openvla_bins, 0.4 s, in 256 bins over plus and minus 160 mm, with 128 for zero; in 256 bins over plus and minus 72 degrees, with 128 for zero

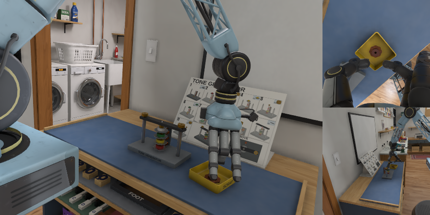R 167 152 734, -9 96 27, -2 26 -96, 31, tips 0 -28 158, 30 118 163, 0 26 160, -30 118 163. Camera 411, 9 -96 -26

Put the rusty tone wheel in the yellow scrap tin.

119 72 90 128 128 128 107 128 117 139 128 127 129 128 138 139 128 127 129
